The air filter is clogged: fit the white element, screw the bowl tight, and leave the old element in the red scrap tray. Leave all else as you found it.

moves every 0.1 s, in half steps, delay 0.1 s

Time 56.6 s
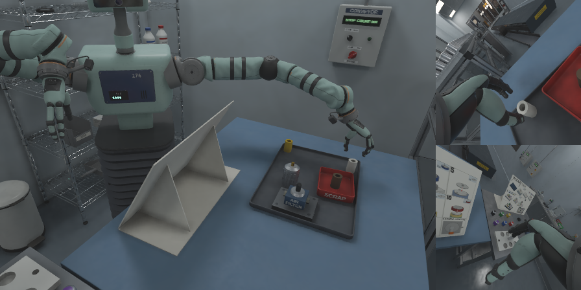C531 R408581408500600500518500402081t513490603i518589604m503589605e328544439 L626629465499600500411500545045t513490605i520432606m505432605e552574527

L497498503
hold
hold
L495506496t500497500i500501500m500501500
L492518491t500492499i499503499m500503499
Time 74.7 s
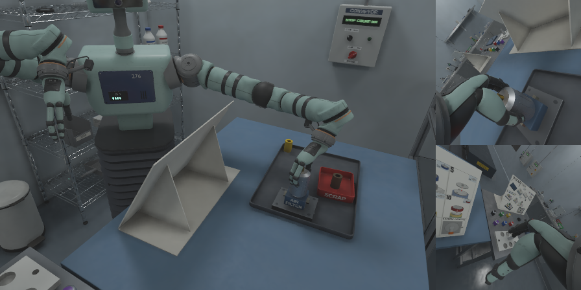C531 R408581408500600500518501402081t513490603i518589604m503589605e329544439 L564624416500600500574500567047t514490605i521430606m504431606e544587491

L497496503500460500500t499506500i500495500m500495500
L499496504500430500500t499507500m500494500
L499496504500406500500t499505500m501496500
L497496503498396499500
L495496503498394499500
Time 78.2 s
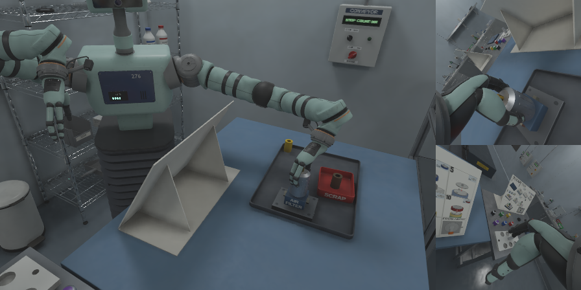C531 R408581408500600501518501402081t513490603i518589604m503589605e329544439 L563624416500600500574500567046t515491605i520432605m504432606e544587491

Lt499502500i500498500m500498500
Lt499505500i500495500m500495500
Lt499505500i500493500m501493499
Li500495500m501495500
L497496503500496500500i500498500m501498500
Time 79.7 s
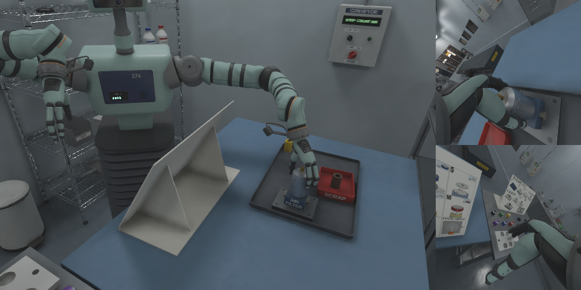C531 R408581408500600501518501402081t513490603i518589604m503589605e329544439 L563624416499600501437499577059t513497605i520424606m506425606e551579509

L499494502499394498500
L498494501501394498500
L498494501502394499500
L498496499502398499500t500499500i500502500m500503500
L496494501503420497500t500493500i500508500m500508500
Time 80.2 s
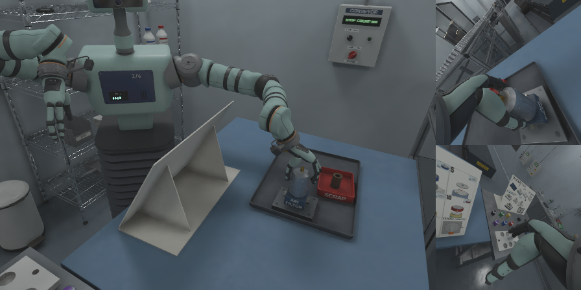C531 R408581408500600500518500402081t513490603i518589604m503589605e329544439 L564624416499600499401499487059t513497605i520425606m506425606e544582489

L495494503503446497500t500490500i500511500m500512500
L497494503502472499500t500490500i500511500m500511500
L497494503500496500500t500500499i500505500m500502500
L497496503500520500500t501497500i499501500m500502499
L498496501500540500500t501489499i499504499m499506498
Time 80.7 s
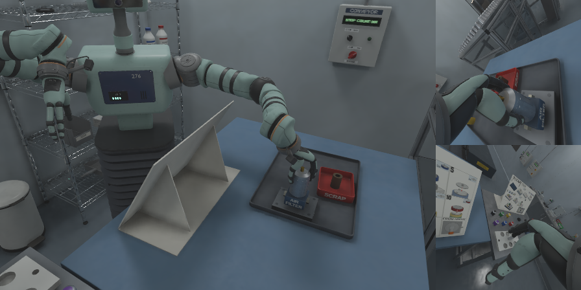C531 R408581408500600500518501402081t513490603i518589604m503589605e329544439 L564624416500600500405500469046t513492605i520434606m506433606e541581485

L498496501500568500500t501481498i499508499m499509497
L497496503500594500500t500481497m500509497
L497496503500604500500t500480496i499511498m500511497
L497496503500606500500m500512497
L497496503499608502500t499481497
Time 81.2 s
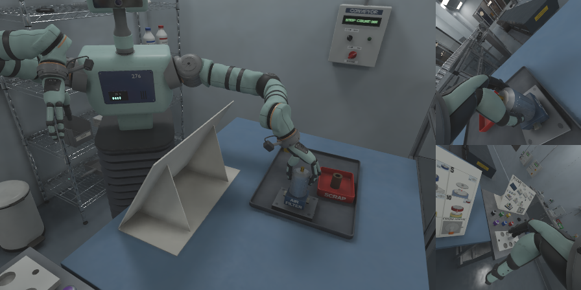C531 R408581408500600501518501402081t513490603i518589604m503589605e328544439 L563624416500600501414500551043t514489604i520433605m505434605e549582503

L497496503499608502500
L497496503498606501500
L499496504498606501500
L499494504500606500500
L499494504500606500500
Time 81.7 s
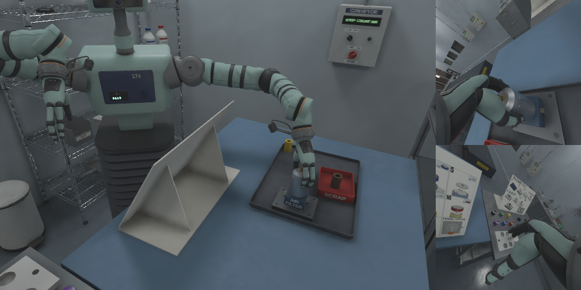C531 R408581408500600501518501402081t513490603i518589604m503589605e328544439 L563624416501600501499499600043t513489604i520434605m505434605e551583511

L499496504499606502500
L499496504499602502500t499486498i499508499m500509498
L499494504499582502500t499495500i500503500m500503500
L497494503500556500500t500501500i500499500m500499500
L497496503500528500500t500502500
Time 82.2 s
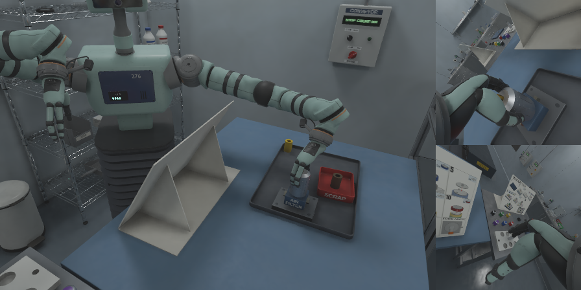C531 R408581408500600500518501402081t513490603i518589604m503589605e329544439 L563624416500600499569500572044t514490605i520432605m505433606e546588495

L497496503502504501500t500502500i500499500m500499500
L497494503502482501500t499502500i500498500m500498500
L499496504500460500500t499505500i500495500m500494500
L499496504500430500500t499505500i500494500m500493500
L497496503500404500500m500495500
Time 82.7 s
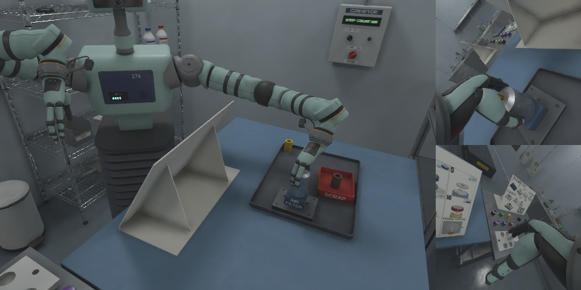C531 R408581408500600501518501402081t513490603i518589604m503589605e329544439 L564624416500600501550499587056t513495605i520427605m505426606e548588501

L495496503498396499500i500498500m500498500
L495496503498394499500
L496496501498394501500
L496496499498394501500
L496496499498396499500
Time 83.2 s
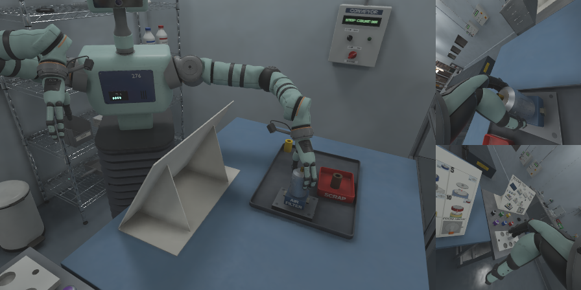C531 R408581408500600501518501402081t513490603i518589604m503589605e329544439 L563624416499600501453499588059t513497605i520425605m505424606e551579511

L498496501499394498500
L499494502501392498500
L498494501501394498500
L496496501501394498500
L496496501502398499500t500498500i500503500m500502500
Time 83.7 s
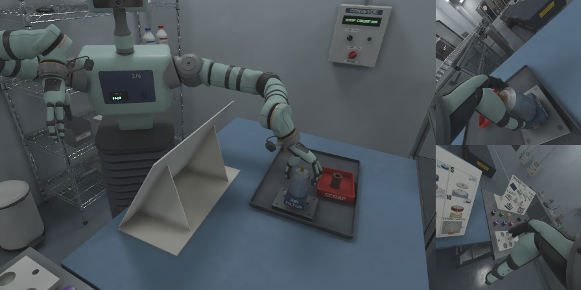C531 R408581408500600500518500402081t513490603i518589604m503589605e329544439 L564624416499600499400499507059t513497605i520425605m505424606e546582494

L496494501502420499500t500492500i500508500m500508500
L496494501502446499500t500489500i500512500m500512500
L497494503502474499500t500489500i500510500m500511500
L499496504501496498500t500502500i500502500m500506500
L497496503500518500500t501494500i499502500m500503499
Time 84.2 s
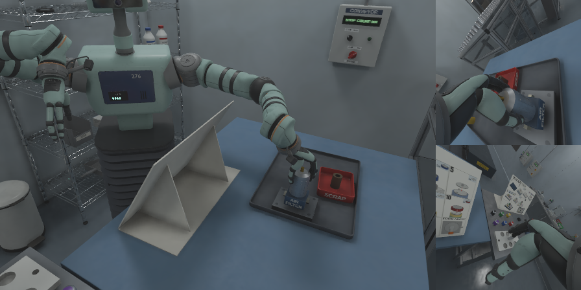C531 R408581408500600501518501402081t513490603i518589604m503589605e329544439 L564624416500600500407500464045t512492605i521434606m505434606e541581484

L497496503500540500500t502485498i499505499m500505498
L498496501500570500500t501479497i499509499m500508497
L498496501500594500500
L498496501500604500500t500480496i499512498m500510497e532490576
L498496501500606500500
